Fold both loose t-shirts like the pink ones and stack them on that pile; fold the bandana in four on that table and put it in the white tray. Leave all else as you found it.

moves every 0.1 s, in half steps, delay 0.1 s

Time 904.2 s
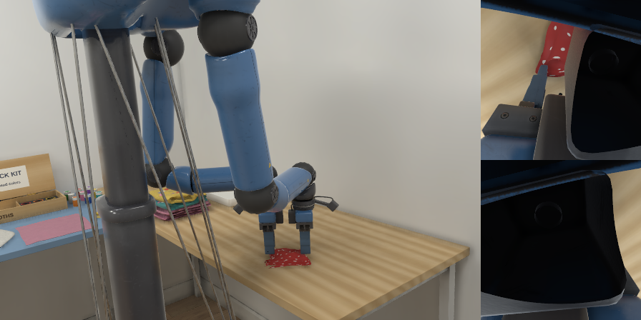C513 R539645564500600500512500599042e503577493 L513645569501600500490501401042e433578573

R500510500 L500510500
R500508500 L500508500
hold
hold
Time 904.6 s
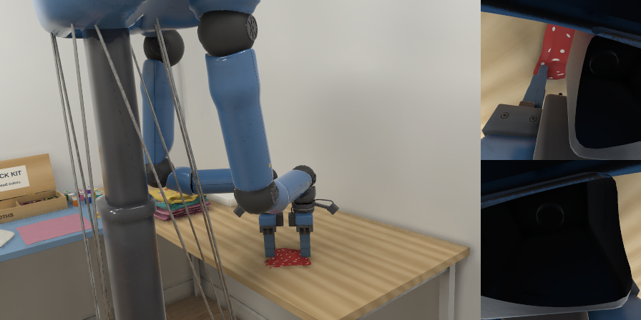C513 R539647563499600500512500599042e503577493 L513647568501600500490500401042e433578573

R500500500
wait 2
R500502500 L502502499
R500504500 L502504499
R499504498 L502504499
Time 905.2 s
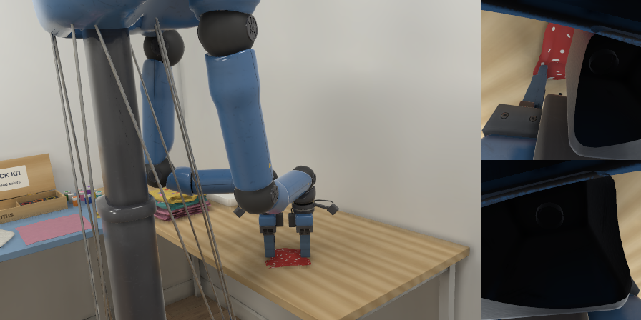C513 R539648564500600500512500599042e503577493 L513648568501600500490500401042e433578573

R499504498 L500504500
hold
hold
L500506500
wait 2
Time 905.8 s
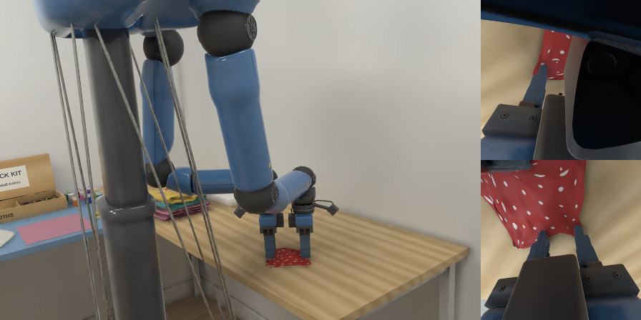C513 R539648564500600500512500599042e504577493 L513648568501600500490500401042e433578573

R499506498500500500490 L500504500501500502490
R499506498500500500490 L499504498501500502490
R500506496500500500490 L501504497500500500490
L498506497
R498504497500500500490 L498506497501500502490
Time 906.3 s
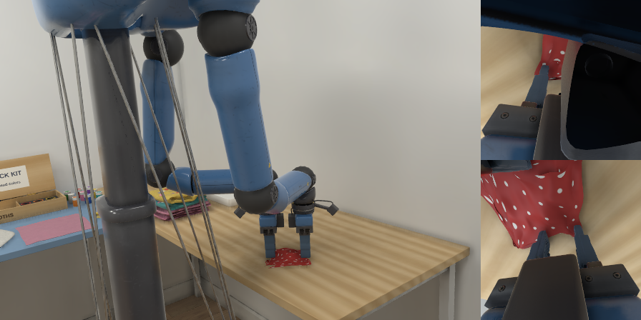C513 R539648563500600500512500599035e503577493 L513648568501600500490500401032e434578573

R498504497
R500506496500500500490 L499504498500500500492
R500506496500500500490
R501506497500500500490 L499506498499500503495
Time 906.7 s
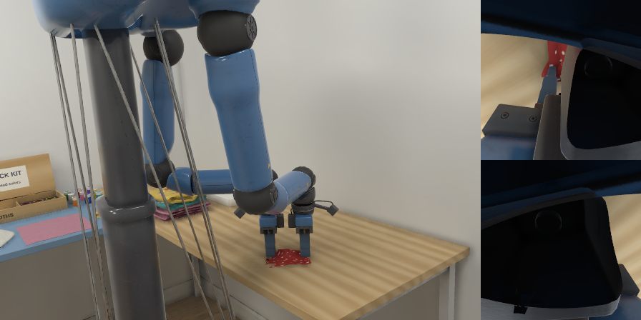C513 R539648563500600500512500599022e503577492 L513648567501600500490500401015e434578573

R501506497 L498506497
R501504497498500501494 L498504497500500500496
R500506496 L498506497
R500506496500500500495 L499506498501502502495
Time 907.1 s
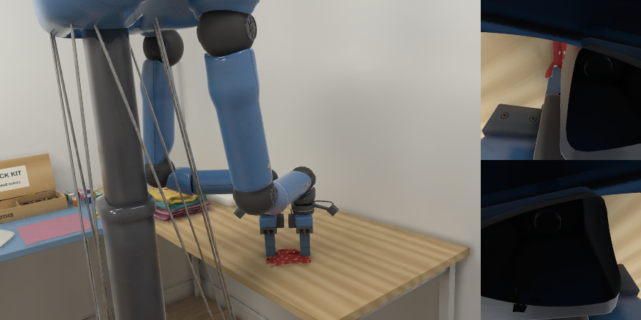C513 R539648562500600500511500599004e503577492 L513648567501600500490500401003e434578573

L498504497
hold
L499506498
hold
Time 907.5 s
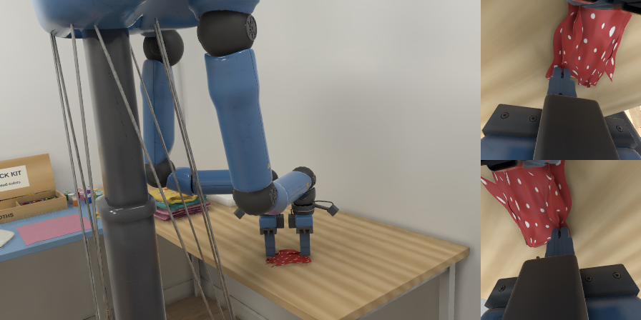C513 R539648562500600500511500599002e503577492 L513648566501600501489501401002e434578573

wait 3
R500500496 L499500498498500501500
R500494496 L499494498
R500486500499500503500 L498486501499500498500
R500478500 L498478501
R500476500501498502500 L498476501501500497500
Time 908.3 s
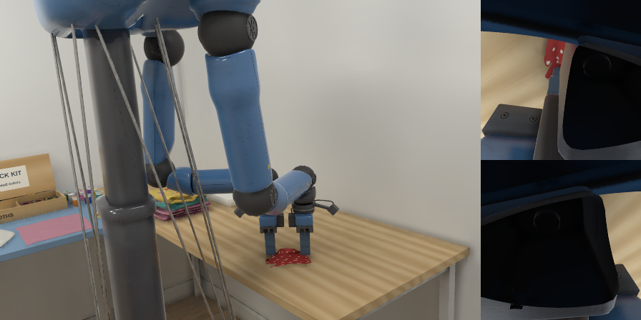C513 R539646562499600500511500599002e503577491 L513646566501600500489500401002e433578573

R501476502 L498476501
R501476502501500502500 L498476501502500499500
R502476503504500502500 L501476502502500499500
R502476503 L501476502502500499500
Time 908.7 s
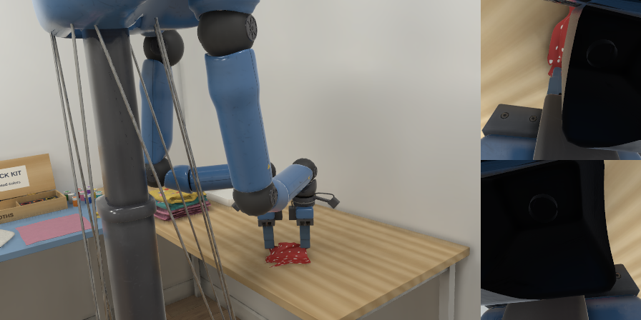C513 R539641562498600501511499599002e503577491 L512641566502600500489501401002e432578573

R501476502501500502500 L499476503503500498500
R501480502501500502500 L498480504
R500482504503500501500 L498482501
R500486504 L498486501502500499500
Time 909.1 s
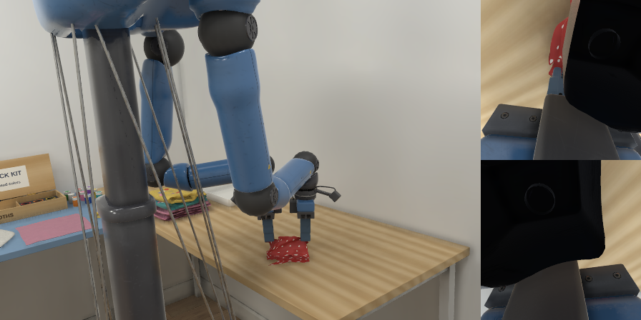C513 R539636563496600503511498599002e503577491 L512636567504600502489503401002e431578573

R501490502 L500490500
L500496500
hold
hold
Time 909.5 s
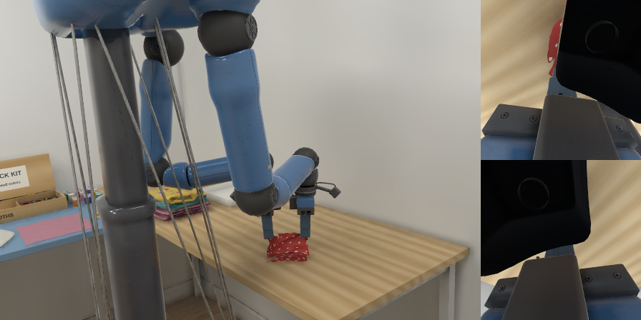C513 R539634563496600503511497599002e503577491 L512634567504600503489503401002e430578574

hold
R501490502503502501500 L501490502502500499500
R505476504507502500500 L504476502506500499500
R508464505511502498500 L505464504511502498500
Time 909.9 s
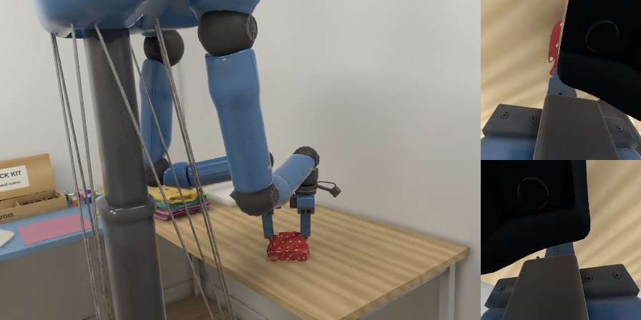C513 R540632564496600505512496599002e503577491 L512632567504600504489504401002e430578574

R509458507513502499500 L509458507511502498500
R510456508513504499500 L511456510512504497500
R511458510512506497500 L513458511512504497500
R513460511511510498500 L515460514511510498500
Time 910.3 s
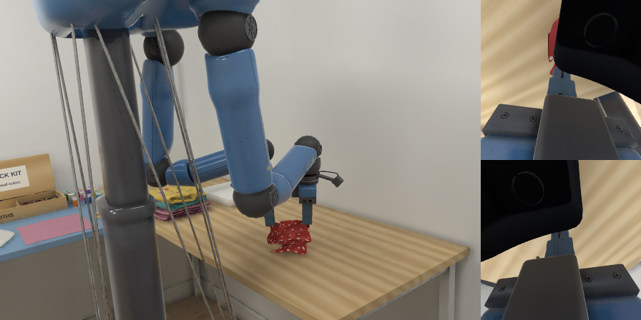C513 R542623565498599515514486598002e503578489 L514623569507599513487513402002e432578574

R515462510507514500500 L517462518509516499500
R517464509506518499500 L520464523506518499500
R518466508505518497500 L522466526506518499500
R519468509506518499500 L522466529508518498500
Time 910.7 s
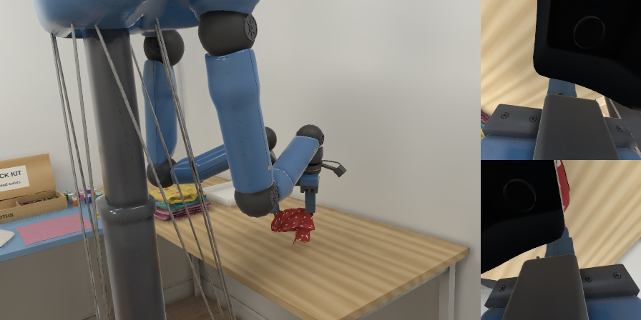C513 R545615567501598521525480595002e503578489 L519615573509598517476519405002e436579573

R521468511508518498500 L524468530508518498500
R518470510508518498500 L524470530508518498500
R518470510506518499500 L524470530506518499500
R519472512503520498500 L526470529505518497500
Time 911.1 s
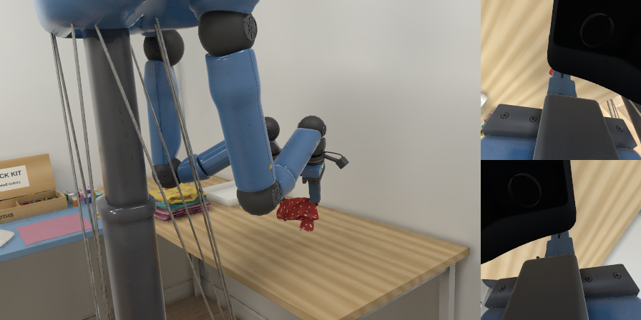C513 R549608569505597525537474589002e505577491 L524608580514597521463525410002e441579572

R519472512503520498500 L528472528503520498500
R517474513503520498500 L529474529503520498500
R518474515503520498500 L529474529503520498500
R518474515502520499500 L528476528503520498500
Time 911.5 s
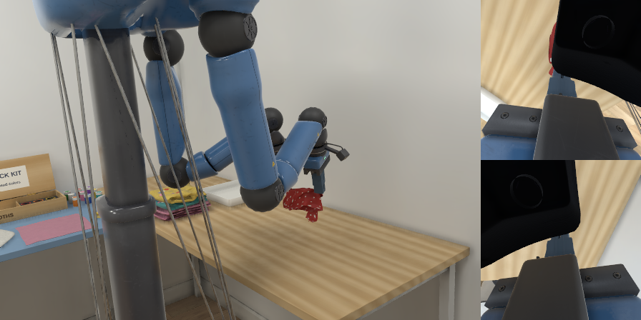C513 R553602572511596527550472582002e507576494 L530602586518596521450527418002e446579572

R519476512502520499500 L529476529503520498500
R519478512502520496500 L529478529503520498500
R519480512502520496500 L529478529503520498500
R517478513502520499500 L531478528502520499500
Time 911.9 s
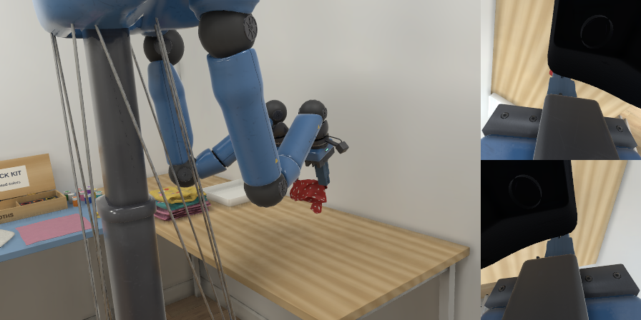C513 R558597575516595526562469573002e509575498 L537596593523595520439530427002e453579572

R517480513500520500500 L530480527502520499500
R517482513500522500500 L531482528502522499500
R515482514500522500500 L532482527500522500500
R515482514500522500500 L532484527500522500500
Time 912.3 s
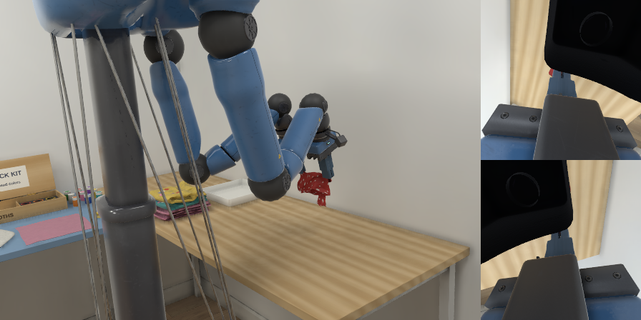C513 R561592578520595524573469561002e512573503 L544592599526595517428531438002e460578575

R514484515500522500500 L531484528500522500500
R515484517502522499500 L532484527500522500500
R515484517500522500500 L534484526500520500500
R515486514500522500500 L533484525500520500500
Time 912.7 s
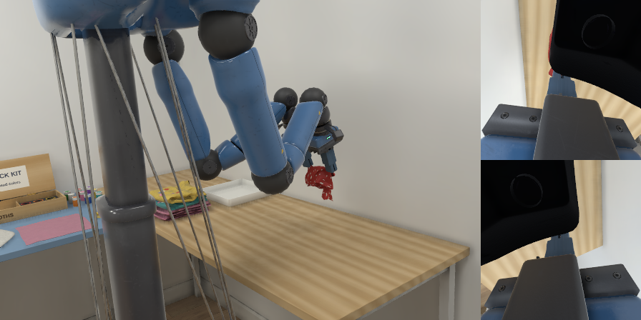C513 R565589582524595520582469548002e514571508 L551589605528595512418530451002e469576578

R515488514500522500500 L532486523501522497500
R514488515500522500500 L532488523501522497500
R513486518500522500500 L532488523500522500500
R513488518500522500500 L533486525500522500500
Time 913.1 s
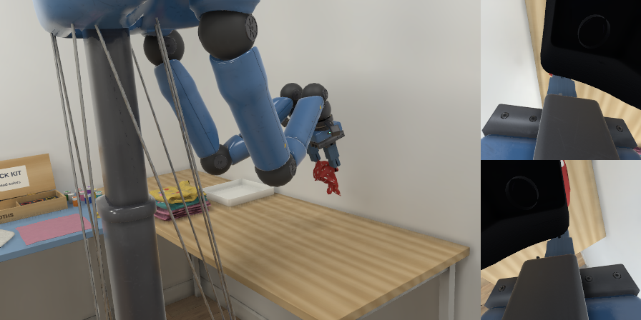C513 R568586585527595515589469534002e517567514 L558586611531595507411531465002e476574582

R513488518500522500500 L533488525500522500500
R513488518500522500500 L532490523500522500500
R512490516502520499500 L531490521500522500500
R511492514502518499500 L527490519502520499500
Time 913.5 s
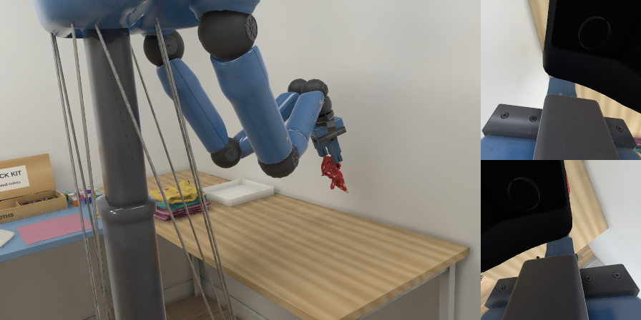C513 R571583589530595511593469518002e519564520 L566584616531595501407530481002e484570588

R508492514500516500500 L524492516502516499500
R506492510500514500500 L519494512500512500500
R504496507500510500500 L512496509500508500500
hold
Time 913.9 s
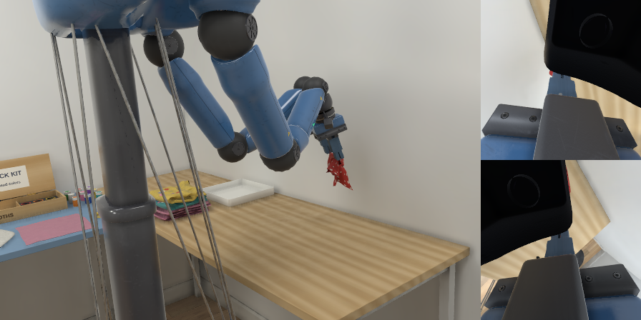C513 R573582592531595507595469507002e521561524 L571582619531595498405531492002e489567591

L500498500500502500500
hold
hold
hold
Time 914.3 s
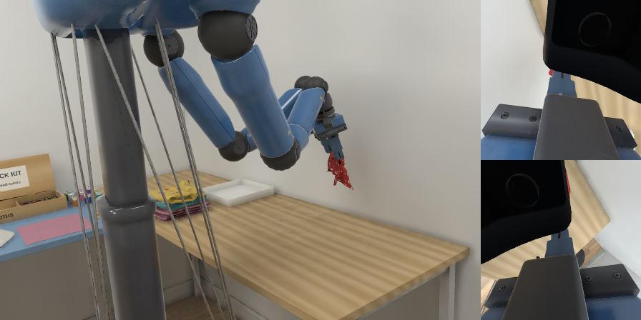C513 R573582592531595507595469506002e521560524 L571582620531595498405531493002e490566592

hold
hold
hold
hold
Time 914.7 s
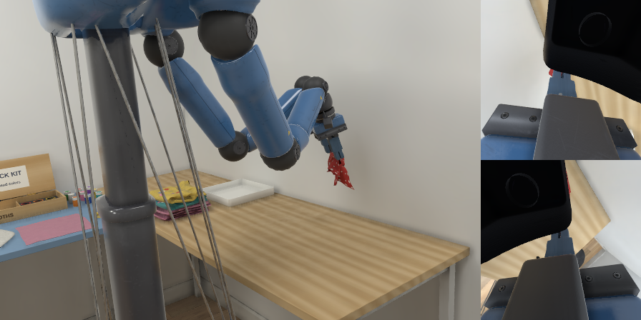C513 R573582592531595507595469506002e521560524 L571582620531595498405531493002e490566592

B501504504
B502512513
L499500503 B504524525
B506535537
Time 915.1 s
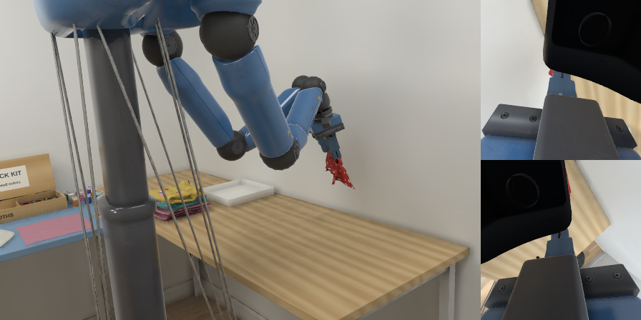C513 R571582597530595509595469509002e520560528 L568582625531595499405530491002e488566595

B507544547
B508552555
B508557561
B508560565
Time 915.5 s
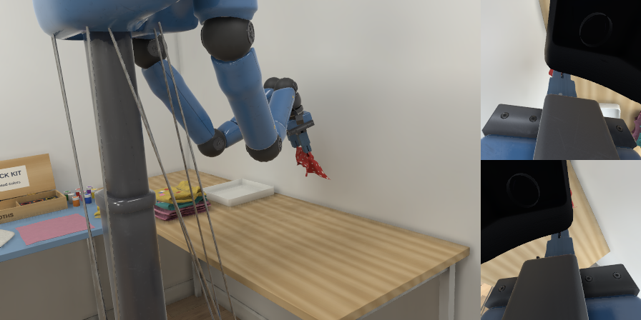C513 R550582636529595512592469523002e512560554 L543582662531595503408530476002e471566616

B508561567
B508561566
B508558563
B508554558
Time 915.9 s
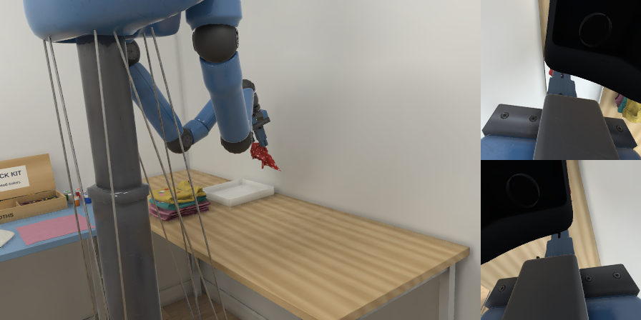C513 R513582679526595518586469541002e493560591 L501582703529595509414531458002e440566644

B507547551
B506539543
B505529532
B503518520
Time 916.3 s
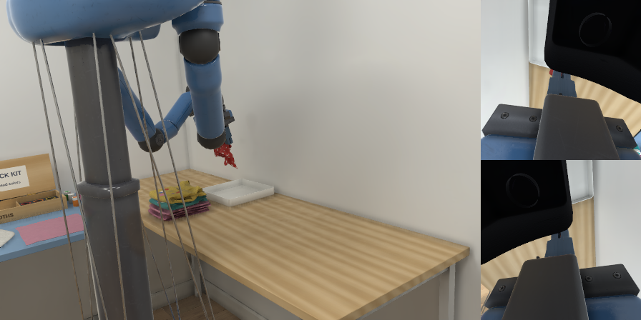C513 R480582705523595521578469554002e473560617 L465582728528595513422531446002e412566661

B501507509
hold
hold
hold
